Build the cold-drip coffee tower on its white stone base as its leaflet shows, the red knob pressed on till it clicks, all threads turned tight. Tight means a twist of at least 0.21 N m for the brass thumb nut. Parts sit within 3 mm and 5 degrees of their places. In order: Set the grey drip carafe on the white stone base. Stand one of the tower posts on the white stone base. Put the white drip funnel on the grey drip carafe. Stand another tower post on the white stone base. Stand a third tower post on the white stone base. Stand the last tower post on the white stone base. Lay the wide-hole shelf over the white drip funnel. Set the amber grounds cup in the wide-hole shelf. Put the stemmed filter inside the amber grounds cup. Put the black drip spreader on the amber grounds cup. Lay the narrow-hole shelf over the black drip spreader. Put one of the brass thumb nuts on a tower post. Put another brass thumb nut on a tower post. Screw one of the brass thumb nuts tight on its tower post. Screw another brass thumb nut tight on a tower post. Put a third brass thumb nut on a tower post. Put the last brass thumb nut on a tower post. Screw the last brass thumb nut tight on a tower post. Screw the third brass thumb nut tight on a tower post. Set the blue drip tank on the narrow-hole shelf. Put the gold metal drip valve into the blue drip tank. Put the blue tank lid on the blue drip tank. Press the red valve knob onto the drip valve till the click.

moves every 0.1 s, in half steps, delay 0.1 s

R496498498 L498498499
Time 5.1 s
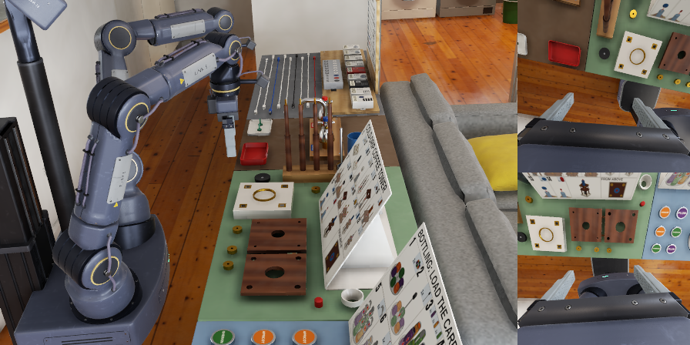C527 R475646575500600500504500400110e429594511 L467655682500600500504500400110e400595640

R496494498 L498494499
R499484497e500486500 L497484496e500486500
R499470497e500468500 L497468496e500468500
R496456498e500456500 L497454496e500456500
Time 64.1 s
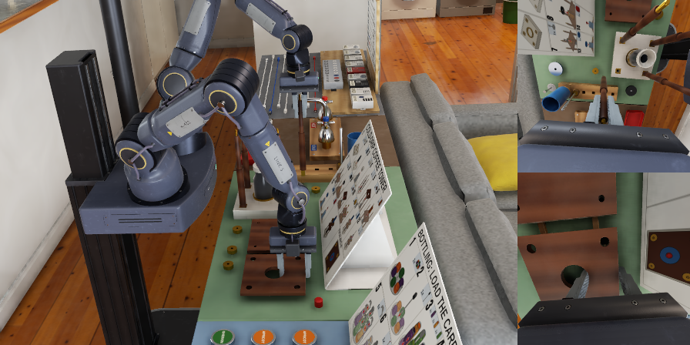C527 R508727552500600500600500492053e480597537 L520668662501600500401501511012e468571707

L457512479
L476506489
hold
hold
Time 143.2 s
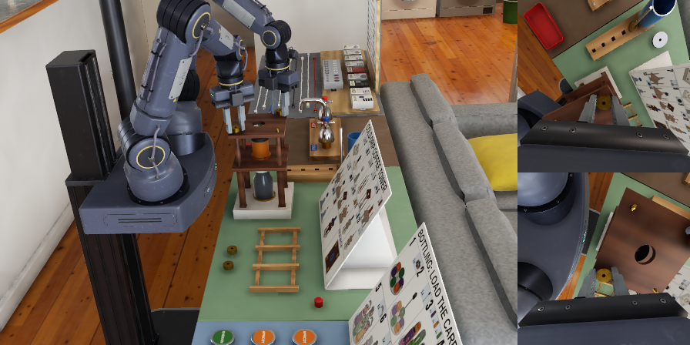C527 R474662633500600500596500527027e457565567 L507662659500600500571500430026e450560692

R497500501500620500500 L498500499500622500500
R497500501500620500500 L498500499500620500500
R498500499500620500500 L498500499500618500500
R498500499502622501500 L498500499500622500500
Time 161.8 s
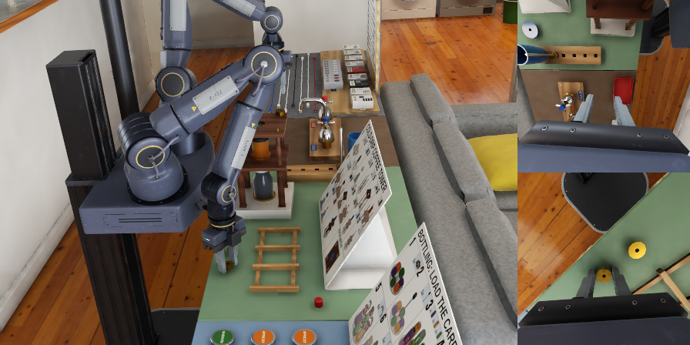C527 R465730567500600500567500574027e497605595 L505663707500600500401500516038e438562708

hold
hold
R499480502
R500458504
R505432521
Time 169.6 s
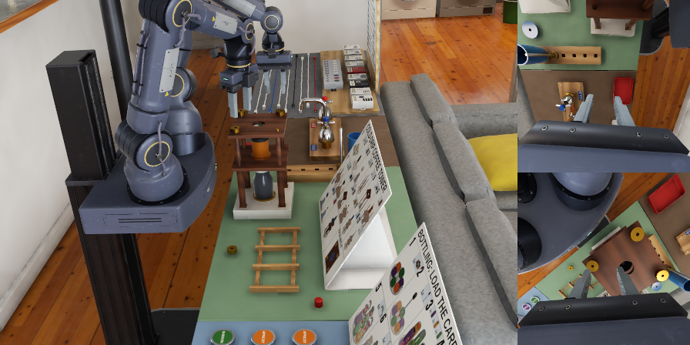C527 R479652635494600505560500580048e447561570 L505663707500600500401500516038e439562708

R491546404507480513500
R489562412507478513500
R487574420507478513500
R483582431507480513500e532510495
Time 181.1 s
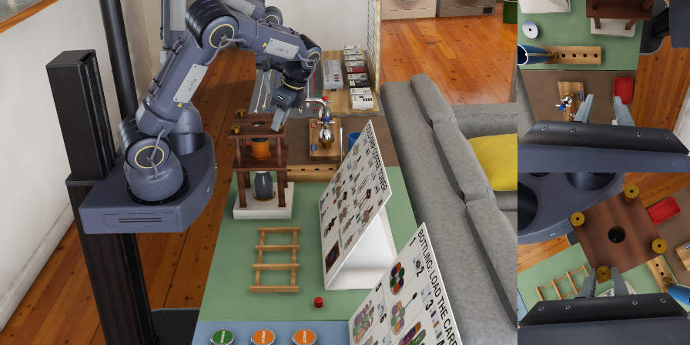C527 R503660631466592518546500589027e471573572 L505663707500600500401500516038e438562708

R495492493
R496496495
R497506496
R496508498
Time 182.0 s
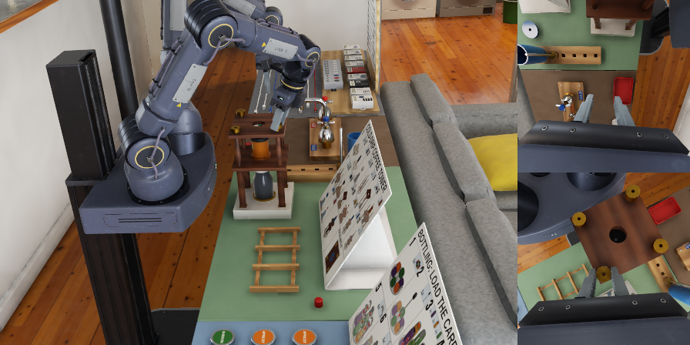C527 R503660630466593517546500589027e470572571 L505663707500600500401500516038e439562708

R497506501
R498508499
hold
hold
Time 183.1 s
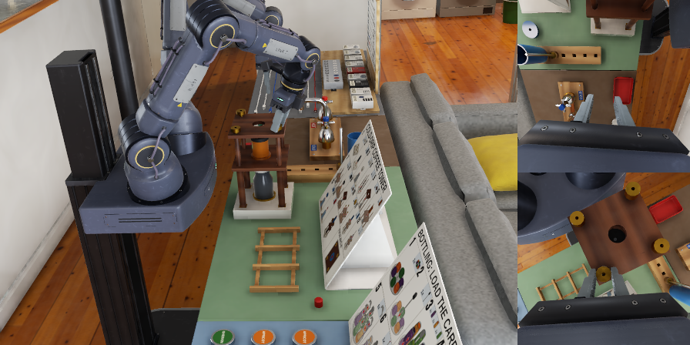C527 R503661631467593517546500589027e471573572 L505663707500600500401500516038e438562708

R496498498
hold
R498498499498500495500
R498496499497498489500
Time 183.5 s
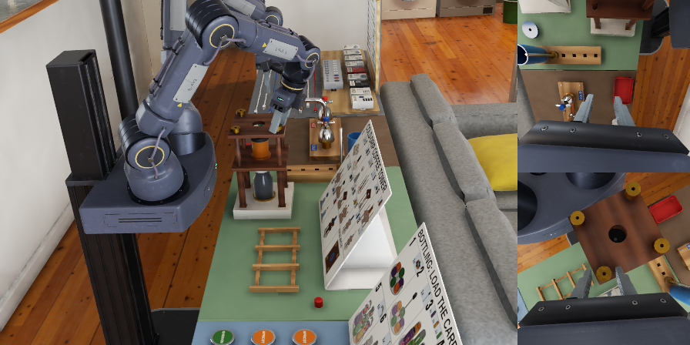C527 R503661630467593517546500589044e471573572 L505663707500600500401500516038e438562708

R498496499494494483500
R496496498489492478500
R498498499487492474500
R498500499487492474500
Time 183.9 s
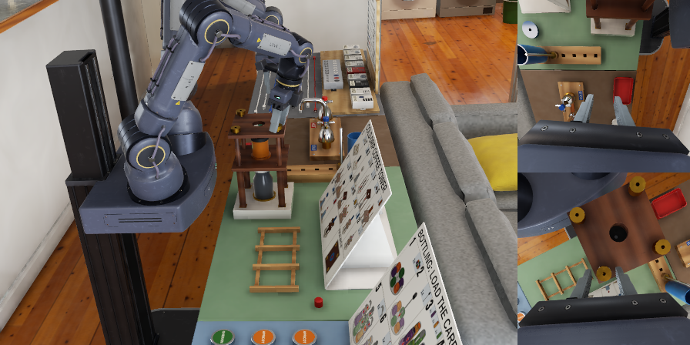C527 R503661630477597512543500590044e467570573 L505663707500600500401500516038e438562708

R498502499489492474500
R498502499490494476500
R498502499492496482500
R498502499494496485500
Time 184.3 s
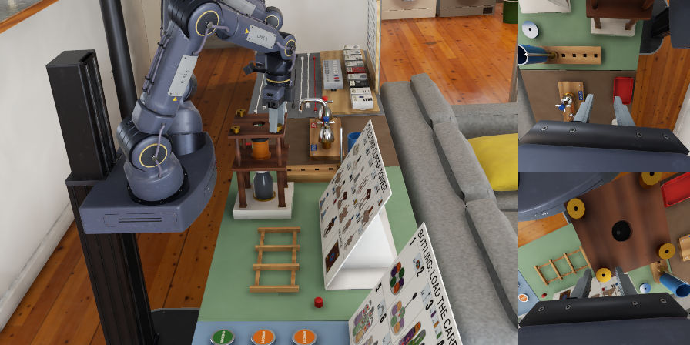C527 R503661631494600503538500592044e462567575 L505663707500600500401500516038e438562708

hold
hold
hold
R499500497500500500478
hold
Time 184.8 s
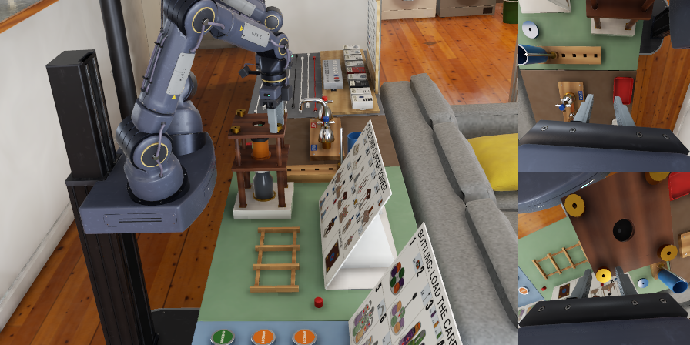C527 R503662631500600500536500593044e460566576 L505663707500600500401500516038e439562708

hold
R496498498
hold
hold
hold
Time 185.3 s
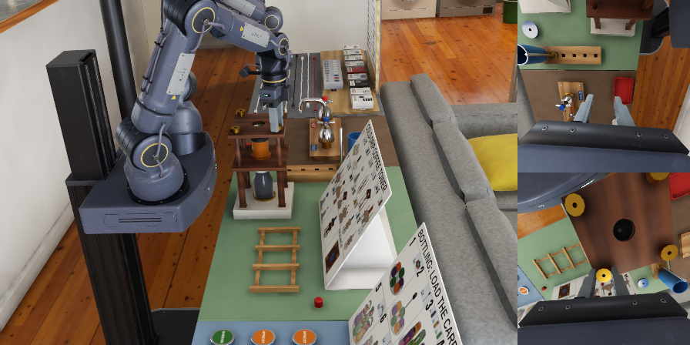C527 R503662630500600500536500593028e460566576 L505663707500600500401500516038e439562708

hold
R498498499500500500491
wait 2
L495492493500484500510
L493486484500466500500
L488484468500442500500
L480484453500422500500
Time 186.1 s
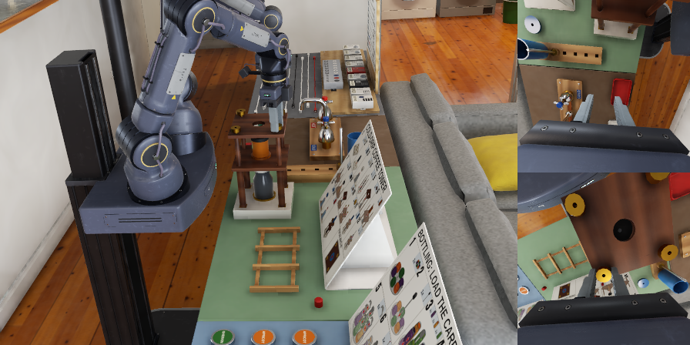C527 R503662630500600500536500593027e460566576 L504662706500600500400500505038e437562708

L472482439500408500500
L466480429500400500500
L464484428500398500500
L463484434500398500500
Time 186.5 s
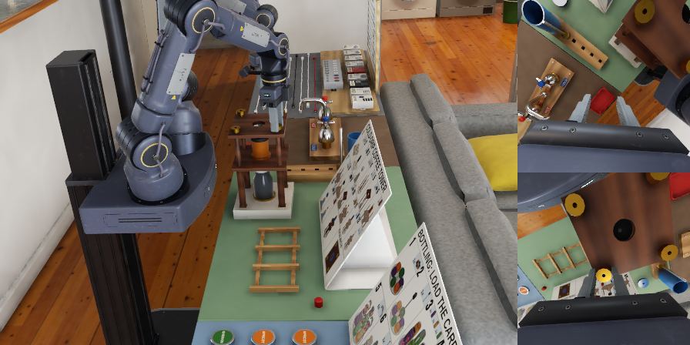C527 R503662630500600500536500593027e460566576 L500659694501600500416500446048e432562708

L464486441500396500500
L468486450499396502500
L468488455499396502500
L472488459500398500500
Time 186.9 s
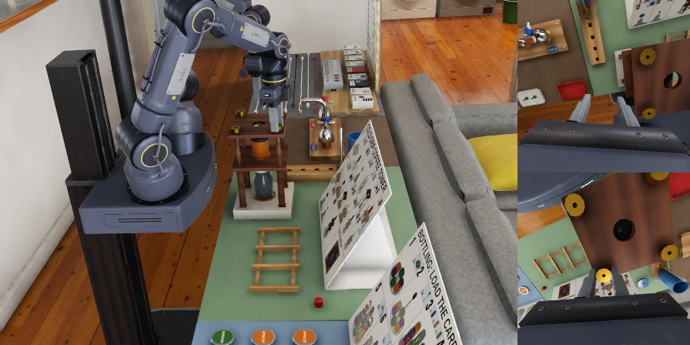C527 R503662630500600500536500593027e460566576 L493656682500600501473501404048e428562709

L470490463500394500500
L473492467500396500500
L473492469498398499500
L473494469498398499500
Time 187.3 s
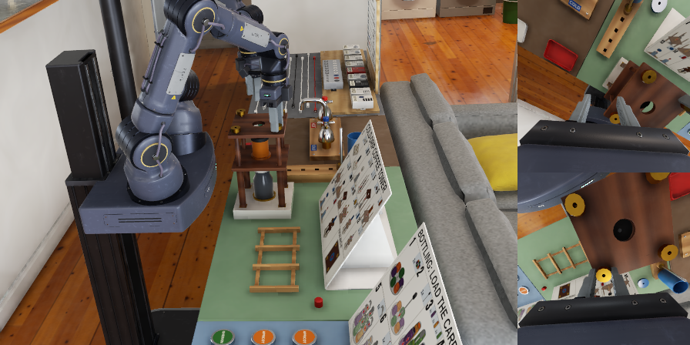C527 R503662630500600500536500593027e460566576 L487654674500600501545501411048e426563710

L473494471500396500500
L474494472500398500500
L473494471500402500500
L473496469500408500500
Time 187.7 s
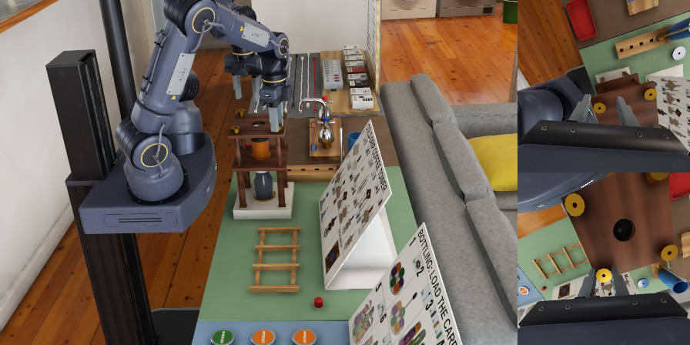C527 R503662630500600500536500593027e460566576 L483653668500600500593500462048e424563710

L477498471500430500500
L480500475500456500500
L485500485500480500500
hold
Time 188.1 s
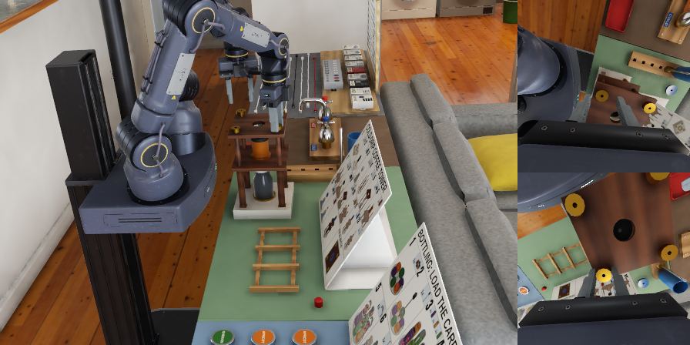C527 R503662630500600500536500593027e460566576 L478652663500600500599500512048e424563710

L498500499
hold
hold
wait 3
L498510499
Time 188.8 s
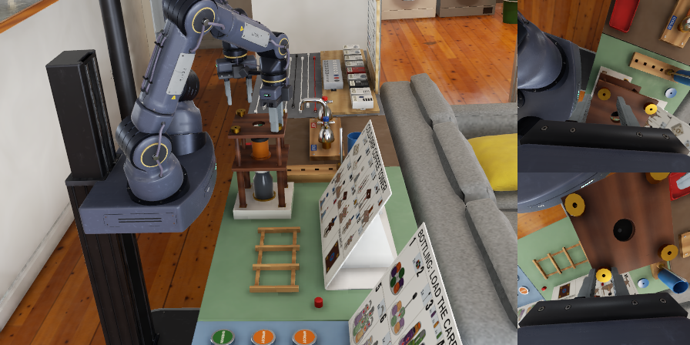C527 R503662630500600500536500593027e460566576 L478653662500600500599500515048e425563710

L498522499
L497530501
L497532501
L497530501
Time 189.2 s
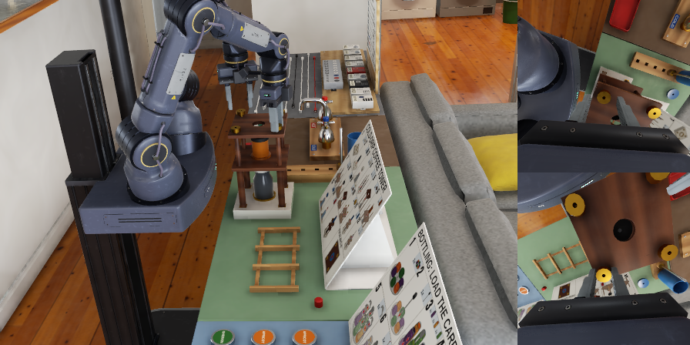C527 R503662630500600500536500593027e460566576 L478657662500600500599500515048e427563710

L498524499
L498512499
hold
hold
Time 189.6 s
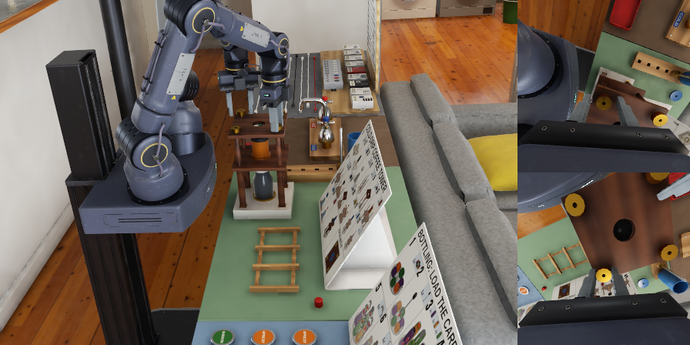C527 R503662630500600500536500593027e460566576 L478662662500600500599500515048e430562709

L498498499498500499474
hold
hold
hold
hold
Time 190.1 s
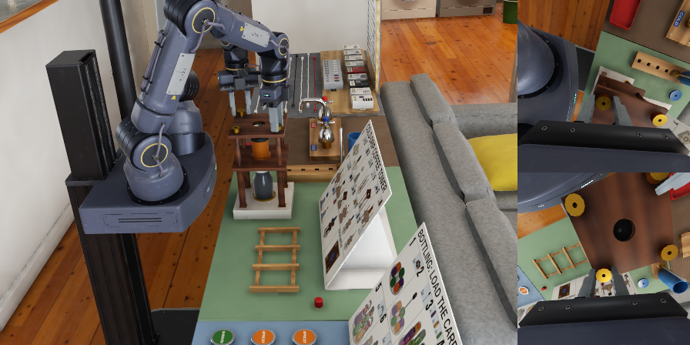C527 R503662630500600500536500593027e460566576 L478662662500600500599500515028e430562709

hold
L496500498500500500491
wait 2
R496500498500550500500 L498500499500548500500
R496502498500598500500 L498502499500598500500
R496502498500622500500 L498502499500622500500
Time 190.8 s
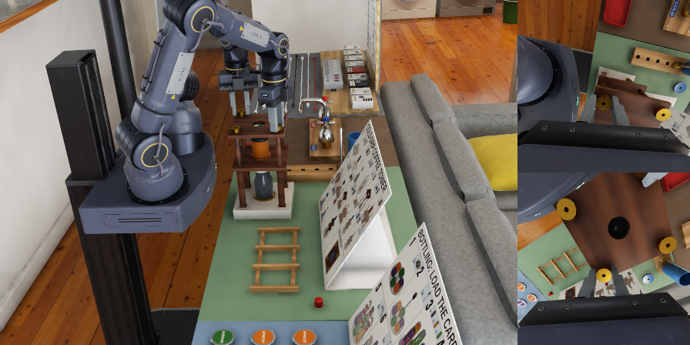C527 R503662630500600500557500582027e460566577 L478662662500600500600500493027e430562709

R498502499500622500500e476490530 L496502498500624500500
R498502499500626500500 L496502498500626500500
R496502498500628500500 L497502501500628500500
R496502498500626500500 L497502501500626500500
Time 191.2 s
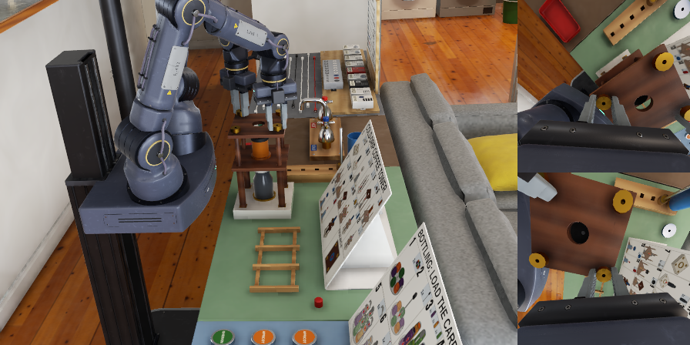C527 R503662630500600500600500510027e455564582 L478662662500600500558500419027e430562709

R496502498500624500500 L497502501500626500500
R496502498500624500500 L496502500500624500500
R496502498500624500500e478496536 L496502500500624500500
R496502498500624500500 L497502501500624500500
